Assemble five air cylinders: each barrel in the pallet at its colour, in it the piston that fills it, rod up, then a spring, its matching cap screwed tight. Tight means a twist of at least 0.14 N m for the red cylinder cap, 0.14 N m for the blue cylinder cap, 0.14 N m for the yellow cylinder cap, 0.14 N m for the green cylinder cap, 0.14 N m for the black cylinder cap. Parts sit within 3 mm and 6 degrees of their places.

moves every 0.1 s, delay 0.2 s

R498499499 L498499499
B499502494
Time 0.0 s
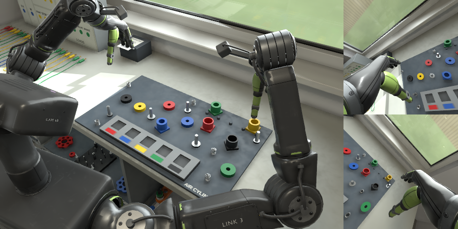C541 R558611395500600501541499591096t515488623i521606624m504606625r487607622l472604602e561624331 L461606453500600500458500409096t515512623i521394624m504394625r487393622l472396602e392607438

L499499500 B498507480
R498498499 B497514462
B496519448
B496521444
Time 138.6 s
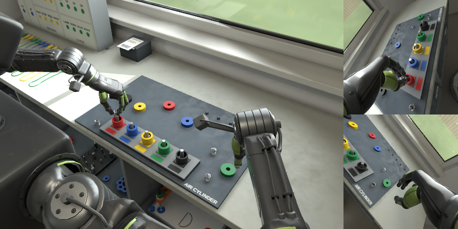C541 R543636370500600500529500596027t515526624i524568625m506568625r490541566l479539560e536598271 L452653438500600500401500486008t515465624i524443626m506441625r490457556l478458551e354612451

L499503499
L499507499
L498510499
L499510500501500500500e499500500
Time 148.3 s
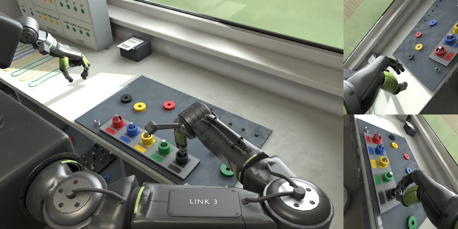C541 R509654396501600500486500599008t515534624i524558625m506556625r490543556l478542551e546595305 L416636466500600500416500446031t515476624i524430625m506430625r490460566l479461560e323600432

hold
R500502499
R499506499
R499509499
R500509499
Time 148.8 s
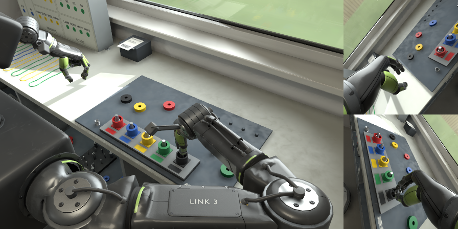C541 R509655396501600500486500599008t515534624i524558625m506556625r490543556l478542551e546596305 L416636466500600500416500446031t515476624i524430625m506430625r490460566l479461560e323600432

R500506498
R500503498
hold
hold
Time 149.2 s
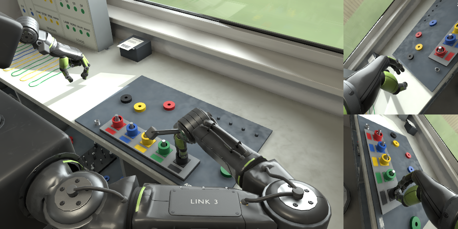C541 R508659396501600500486500599008t515534624i524558625m506556625r490543556l478542551e547598305 L416636466500600500416500446031t515476624i524430625m506430625r490460566l479461560e323600432

R500500499t500505499i500498500m500497499
Rt500499500i500499500m500499500
R500499499t500498500i500502500m500502500
R500498499t500496500i500505500m500505500
R500494499t500491500i500511500m500515500r500499502l500499501
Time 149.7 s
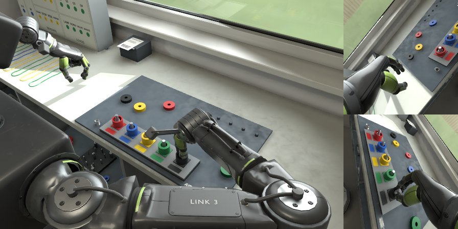C541 R508659396501600500486500599010t515532624i524558625m506556626r490543556l478542551e547598305 L416636466500600500416500446031t515476624i524430625m506430625r490460566l479461560e323600432

R501490499i500510500m500514500r500498504l501498505
R506486501500501500500t500496500i500506500m500508500r500499503l500499504e500491497
R514484504r500499506l501498504
R527489510500502500500l500499504
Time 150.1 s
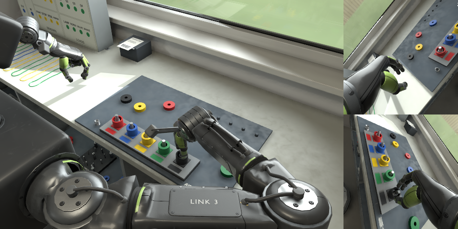C541 R509656396501600500486500599031t515524624i524569625m506569625r490541559l479540553e546596305 L416636466500600500416500446031t515476624i524430625m506430625r490460566l479461560e323600432

R538497515500503500500r500499505l501499504
R542505517500504501500r500500502l500500503
R541510516501504501500r500500502
R530515511501503500500
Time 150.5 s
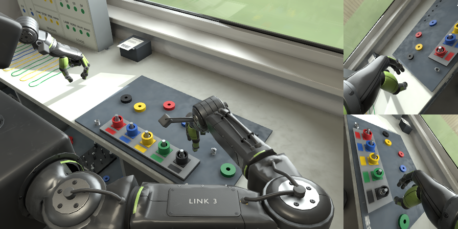C541 R522653401501600500490501600030t515524624i524569625m506570625r490540565l479539558e546595306 L416636466500600500416500446031t515476624i524430625m506430625r490460566l479461560e323600432

R518518506500503500500
R508516502e500502506
R502511500
R500505499
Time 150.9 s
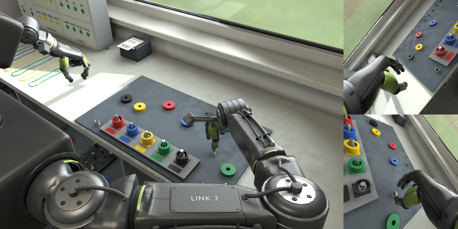C541 R533659406499600500495500600030t515524624i524569625m506570625r490540566l478539559e547598308 L416636466500600500416500446031t515476624i524430625m506430625r490460566l479461560e323600432

R499502499
hold
hold
L500499499
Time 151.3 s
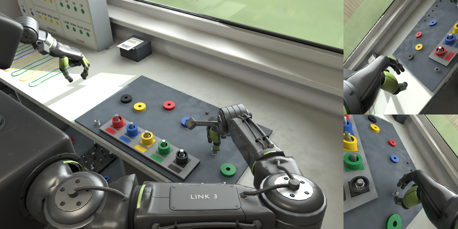C541 R534662406500600500495500600030t515524624i524569625m506570625r490540566l478539559e547598309 L416636466500600500416500446031t515476624i524430625m506430625r490460566l479461560e323600432

hold
R500500499
R501502499
R501506499
R501509499
R500510499
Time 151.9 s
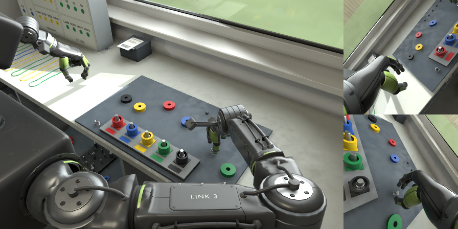C541 R534663406500600500495500600030t515524624i524569625m506570625r490540566l478539559e547599309 L416636466500600500416500446031t515476624i524430625m506430625r490460566l479461560e323600432

R500507499
hold
R499500499
hold
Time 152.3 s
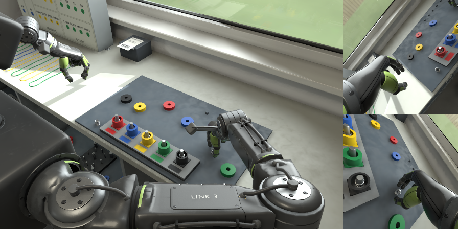C541 R534667406500600500495500600030t515524624i524569625m506570625r490540566l478539559e547600310 L416636466500600500416500446031t515476624i524430625m506430625r490460566l479461560e323600432

hold
R500499499
Rt500505500i500496500m500495500
hold
Ri500496500m500495500
Rt500504500i500496500m500495500
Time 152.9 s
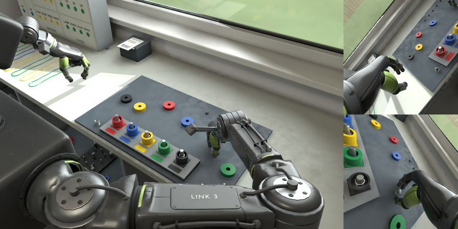C541 R534667406500600500495500600026t515526624i524567625m506567626r490540566l478539559e547600310 L416636466500600500416500446031t515476624i524430625m506430625r490460566l479461560e323600432

Rt500504500i500496500m500495500
Ri500496500m500495500
Rt500504500i500495500m500494500
Rt500504500i500495500m500494500
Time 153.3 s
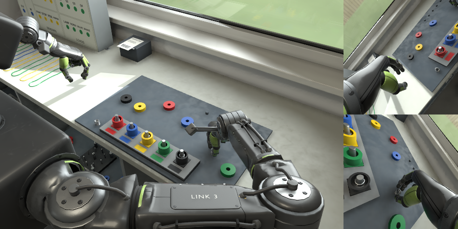C541 R534667406500600500495500600015t515531624i524562625m506561626r490540566l478539559e547600310 L416636466500600500416500446031t515476624i524430625m506430625r490460566l479461560e323600432

Rt500499500i500495500m500497500
Rt500503499i499499500m500498499
Rt501508498i499498499m500497498r500500498l501500499
Rt501514496i499497498m500496497r500500497l501500497
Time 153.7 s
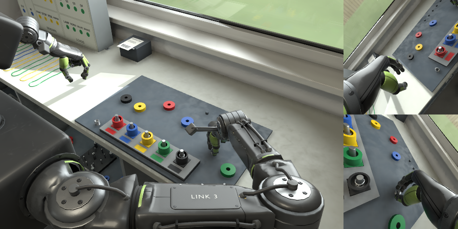C541 R534667406500600500495500600011t515531625i524558626m506557626r490540566l478539559e547600310 L416636466500600500416500446031t515476624i524430625m506430625r490460566l479461560e323600432

Ri499496498m500495497
Ri499494498m499494497r500500497l501500497
R500495499m499493497r500500497l501500498
R500489499l501500498
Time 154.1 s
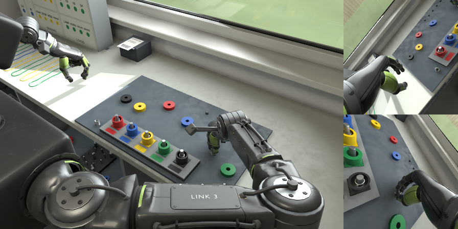C541 R534667406500600500495500600009t516535624i524559625m507557625r490540563l479539557e547600310 L416636466500600500416500446031t515476624i524430625m506430625r490460566l479461560e323600432

R498480499r500500497l500500498
R494472500
R484467499m500494498r500501497l500500498
R473465499
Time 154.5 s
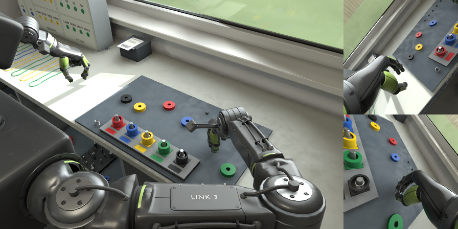C541 R534661406500600500495500600008t516535624i524558625m506557625r490540560l479539554e547598309 L416636466500600500416500446031t515476624i524430625m506430625r490460566l479461560e323600432

R462472499e499485507
R454480499t499511497r499501498l500501499
R450488499500500500500
R450493499
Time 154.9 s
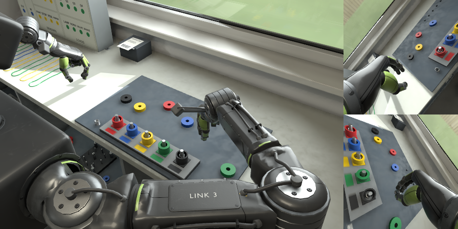C541 R520649406500600500495500600008t516535624i524558625m506556626r490541558l479539552e546592311 L416636466500600500416500446031t515476624i524430625m506430625r490460566l479461560e323600432

R454498498r500502499l500501499
R460502498
R474506498
R486508498e499501510
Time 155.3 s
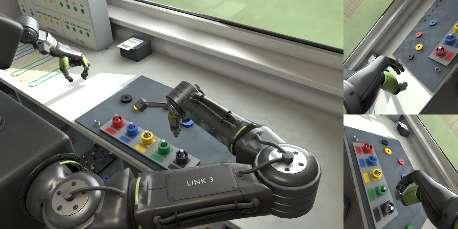C541 R500647406500600500495500600008t515535624i524558625m506557626r490543556l478541551e545590321 L416636466500600500416500446031t515476624i524430625m506430625r490460566l479461560e323600432

R495506498e499500505
R499503499
R500502499
R500501499
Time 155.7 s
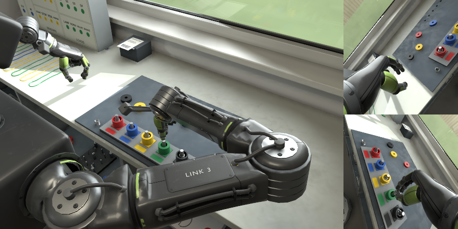C541 R494649406500600500495500600008t515535624i524558625m506557626r490543556l478541551e545591324 L416636466500600500416500446031t515476624i524430625m506430625r490460566l479461560e323600432

hold
hold
hold
hold
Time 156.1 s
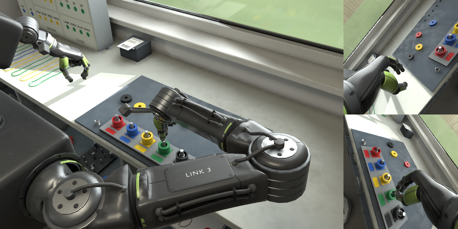C541 R494650406500600500495500600008t515535624i524558625m506557626r490543556l478541551e545591324 L416636466500600500416500446031t515476624i524430625m506430625r490460566l479461560e323600432

hold
R501499498
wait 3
R501500499
R502501498500500499500
R502502498
R501502498
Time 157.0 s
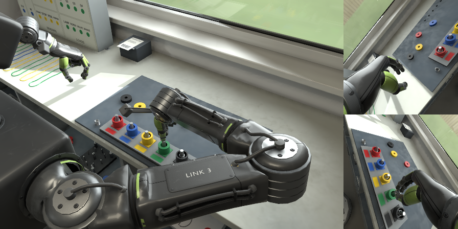C541 R494651406500600500495500600008t515535624i524558625m506557626r490543556l478541551e545591324 L416636466500600500416500446031t515476624i524430625m506430625r490460566l479461560e323600432

R500503499
R500503499
R500502499
R500501499
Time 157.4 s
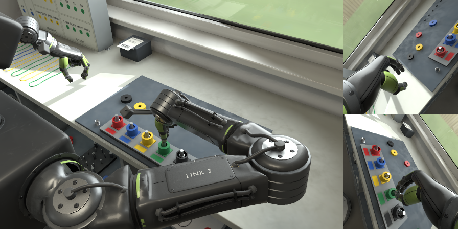C541 R495652406501600500495500600008t515535624i524558625m506557626r490543556l478541551e545592324 L416636466500600500416500446031t515476624i524430625m506430625r490460566l479461560e323600432

hold
hold
hold
R500503498
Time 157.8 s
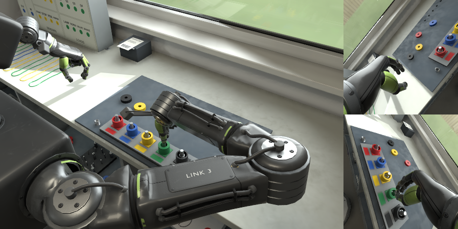C541 R495653406501600500495500600008t515535624i524558625m506557626r490543556l478541551e545593324 L416636466500600500416500446031t515476624i524430625m506430625r490460566l479461560e323600432

R500507498
R500510499
R500511499
R500508498
R500503499501500500500
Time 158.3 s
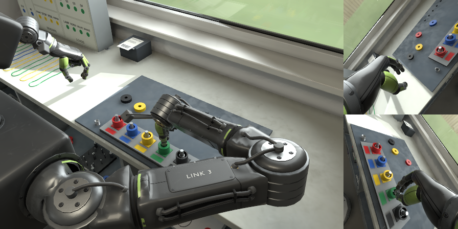C541 R495656406501600500495500600008t515535624i524558625m506557626r490543556l478541551e545595325 L416636466500600500416500446031t515476624i524430625m506430625r490460566l479461560e323600432

hold
hold
hold
Rt499505498i499497499m500497498
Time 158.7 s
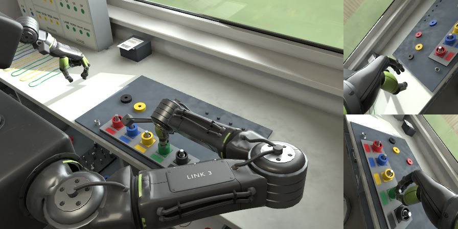C541 R495658406501600500495500600008t515535624i524558625m506557626r490543556l478541551e546596325 L416636466500600500416500446031t515476624i524430625m506430625r490460566l479461560e323600432

Rt500499500i500499500m500499500
R500498498t500498500i500502500m500502500
R500496498t500496500i500505500m500504500
R500493499t500490500i500511500m500513500r500499502l500499502
R499490500i500511500m500513499r500496504l501499505
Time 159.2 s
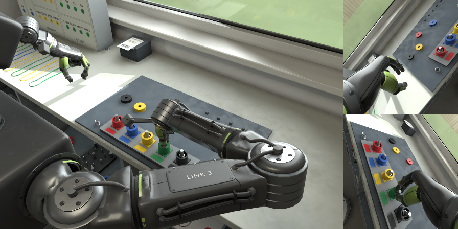C541 R495658406501600500495500600012t515532624i524559625m506558626r490543556l478541551e546596324 L416636466500600500416500446031t515476624i524430625m506430625r490460566l479461560e323600432

R494486503t500495500i500506500m500508500r500499505
R486483507r500499503
R474487514500501500500r500501504l500500502e491489532
R464493520e485490545
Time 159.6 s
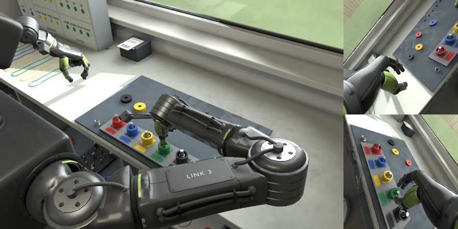C541 R493653407501600501495499600031t515524624i524570625m506570625r490541560l479540555e545593327 L416636466500600500416500446031t515476624i524430625m506430625r490460566l479461560e323600432

R458496524500502500500r500501503l500500502
R457498524500502500500r500500502
R456498523500502500500l500500502
R457499523501502500500r500499501
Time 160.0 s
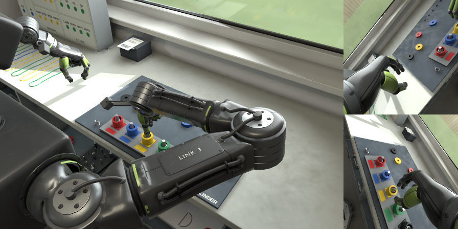C541 R477650417500600500497500600031t515524624i524569625m506570626r490542564l478540557e537591349 L416636466500600500416500446031t515476624i524430625m506430625r490460566l479461560e323601432

R457499524501502500500r500499501e465500544
R457500524l501499501e463499540
R456502524501502500500e461502537
R457505523r500500501e460505533
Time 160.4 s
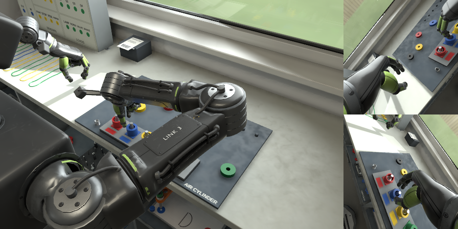C541 R458651428501600500500500600031t515524624i524569625m506570626r490540565l478540559e522591368 L416636466500600500416500446031t515476624i524430625m506430625r490460566l479461560e323600432

R458508522501501501500e461517529
R462512521501501501500e464534525
R472515515501501500500e472537516
R482518509501501500500e479534509 Le499500499
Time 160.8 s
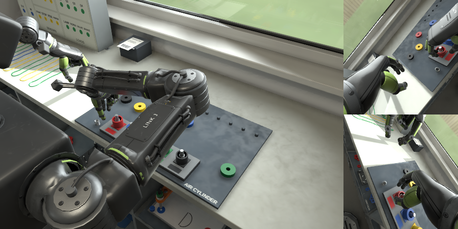C541 R439654439500600500502500600031t515524624i524569625m506570626r490540566l479539560e505598381 L415636466500600500416500446031t515476624i524430625m506430625r490460566l479461560e323600433

R491515504e489526503
R497510501e495518500
R500507498e498514499
R501502498e499510499
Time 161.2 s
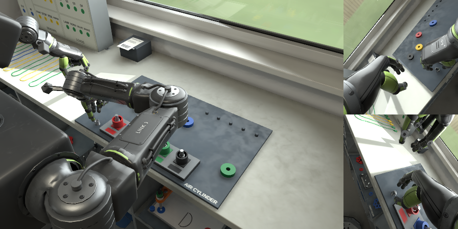C541 R432661443500600500503500600031t515524624i524569625m506570626r490540566l479539560e500610383 L416636466500600500416500446031t515476624i524430625m506430625r490460566l479461560e323600433

R500500499500500500500e498506500
R500499499
hold
hold
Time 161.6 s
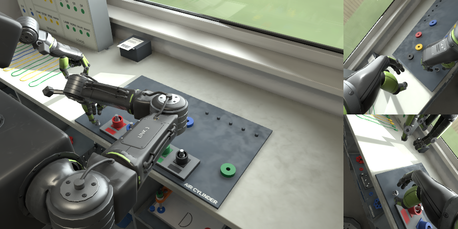C541 R432663443500600500503500600031t515524624i524569625m506570626r490540566l479539560e500613382 L416636466500600500416500446031t515476624i524430625m506430625r490460566l479461560e323600433

R501502499
R501506499
R501509499
R500510499e498513498
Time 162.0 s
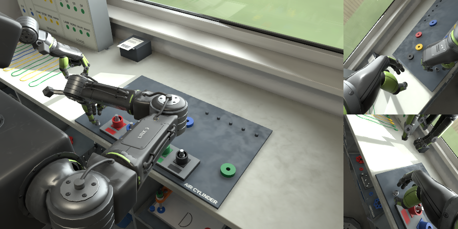C541 R432664443500600500503500600031t515524624i524569625m506570626r490540566l479539560e500614382 L416636466500600500416500446031t515476624i524430625m506430625r490460566l479461560e323600433

R500507499e497515498
R500503499e498512498
hold
hold
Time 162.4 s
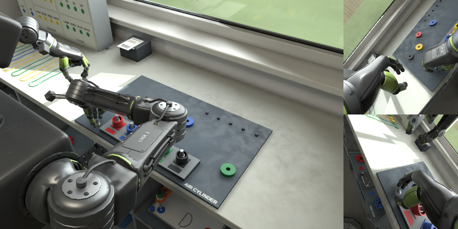C541 R432667443500600500503500600031t515524624i524569625m506570626r490540566l479539560e499618381 L416636466500600500416500446031t515476624i524430625m506430625r490460566l479461560e323600433

Rt500505500i500495500m501494500
hold
Rt500505500i500495500m500494499
Rt500504500i500495500m500494499
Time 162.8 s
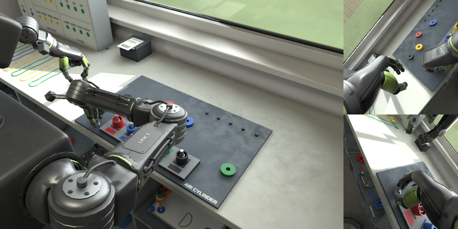C541 R432667443500600500503500600023t515527624i524566625m507566626r490540566l479539560e499619381 L416636466500600500416500446031t515476624i524430625m506430625r490460566l479461560e323600433

Rt500504500i500495500m500494500
Rt500504500i500495500
Rt500504500i500495500m500495500
Rt500505500i500495500m500494500
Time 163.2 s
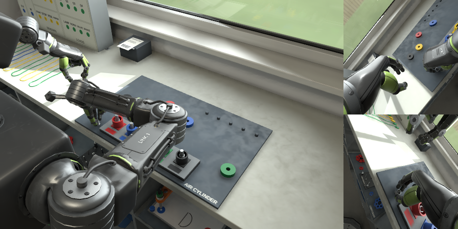C541 R432667443500600500503500600013t515532624i524560625m507559626r490540566l479539560e499619381 L416636466500600500416500446031t515476624i524430625m506430625r490460566l479461560e323600433

Rt500499500i500494500m500499500
R500499498t500504498i499498499m500498498
Rt501509497i499498498m499496497r500500498l500501498
Rt501513496i499498498m499495497r500500497l500500497
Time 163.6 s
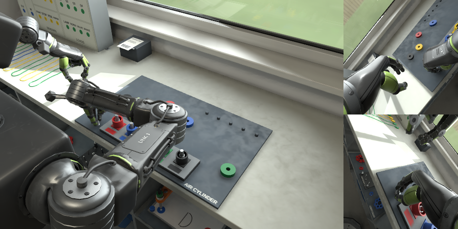C541 R432667443500600500503500600011t515531625i524556626m507558626r490540566l479539560e499619381 L416636466500600500416500446031t515476624i524430625m506430625r490460566l479461560e323600433

Rt501510498m500496499l501500497
R500498499t500508498r500500497l501500497
R500495499i499496499m500496498r500500497
R501489499l500500498
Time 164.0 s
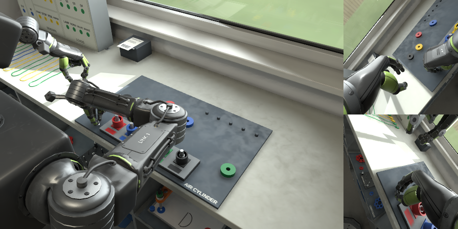C541 R432667443500600500503500600009t515534624i524558625m507558626r490540563l479539556e499619381 L416636466500600500416500446031t515476624i524430625m506430625r490460566l479461560e323600433

R502481498r500500497l500500498
R505473497
R513468493r500501497l500501498
R523466489e522477493
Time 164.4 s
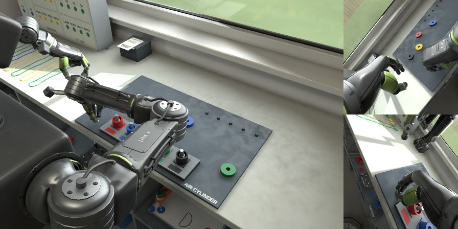C541 R433660443500600500503500600009t515534624i524558625m506558625r490540560l479539554e500616381 L416636466500600500416500446031t515476624i524430625m506430625r490460566l479461560e323600433

R533471484e530476487
R540479480t500509497i499495498m500495498r499501498l500501499
R544488479t500511497i499494498m500494498
R544493479l500501499
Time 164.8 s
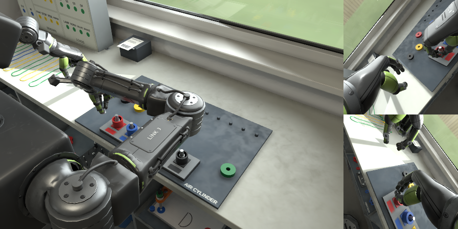C541 R446648437500600501503499600009t515534624i524557625m506558625r490541557l479540552e513608375 L416636466500600500416500446031t515476624i524430625m506430625r490460566l479461560e323601433

R539498480r500502499l500501499
R533502483t501509497i499496498
R522506489t501508498i499496499m499495498e517501481
R511508494
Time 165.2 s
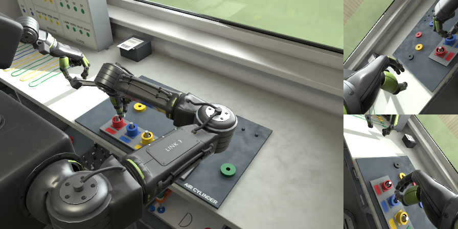C541 R463647428500600501503499600008t515534624i524557625m507557626r490543556l478542551e527608362 L416636466500600500416500446031t515476624i524430625m506430625r490460566l479461560e323600432

R504506497t500508498m500496498
R501503499
R501501499
hold
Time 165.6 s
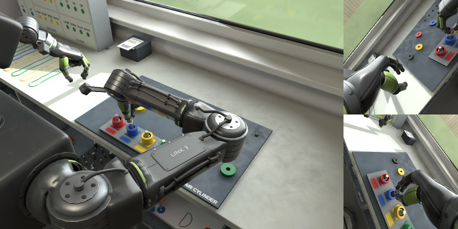C541 R466650427500600500503500600009t515534624i524557626m506557626r490543556l478542551e529609360 L416636466500600500416500446031t515476624i524430625m506430625r490460566l479461560e323600432

R500500498
hold
R500500499
hold
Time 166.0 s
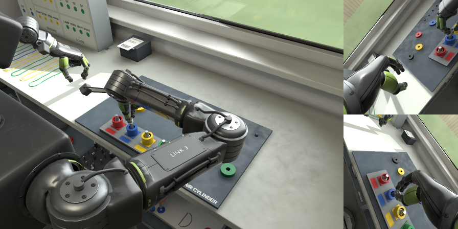C541 R466650427500600500503500600009t515534624i524557626m507557625r490543556l478542551e529609359 L416636466500600500416500446031t515476624i524430625m506430625r490460566l479461560e323600432

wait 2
R501500499499501500500
R501501500
R501502500499500500500
R500502499
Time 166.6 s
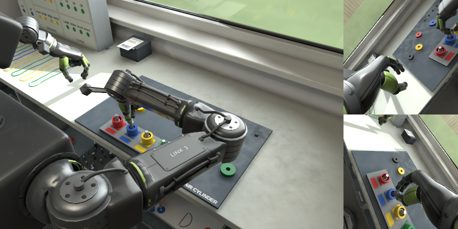C541 R466651427500600499504501600009t515534624i524557626m507557625r490543556l478542551e529610360 L416636466500600500416500446031t515476624i524430625m506430625r490460566l479461560e323600432

R500502499
R500503499
hold
R500501498
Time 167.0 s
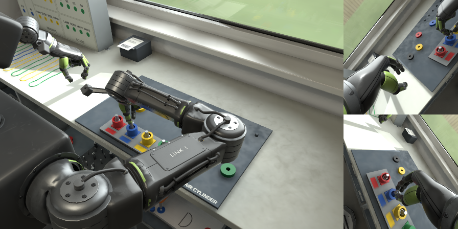C541 R466653428500600499504501600009t515534624i524557626m507557625r490543556l478542551e529610360 L416636466500600500416500446031t515476624i524430625m506430625r490460566l479461560e323600432

hold
hold
hold
R501503499
R501507499
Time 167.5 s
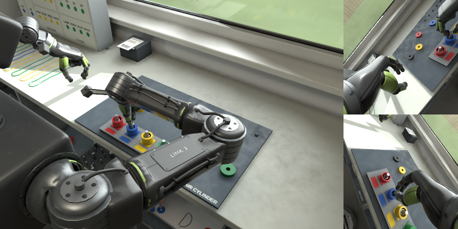C541 R466653427500600499504501600009t515534624i524557626m507557625r490543556l478542551e529611360 L416636466500600500416500446031t515476624i524430625m506430625r490460566l479461560e323600432

R500509498
R500509498
R500507499
R500503499
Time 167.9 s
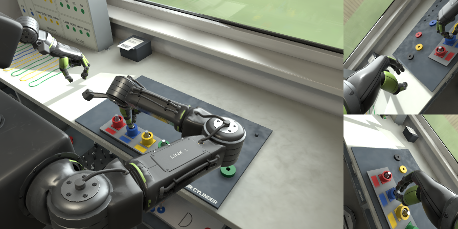C541 R466657427500600499504501600009t515534624i524557626m507557625r490543556l478542551e529613359 L416636466500600500416500446031t515476624i524430625m506430625r490460566l479461560e323600432

hold
hold
Rt500504499i499498499m500498499
R500498499t501500500i500499500m500499500
Rt500498500i500502500m500502500
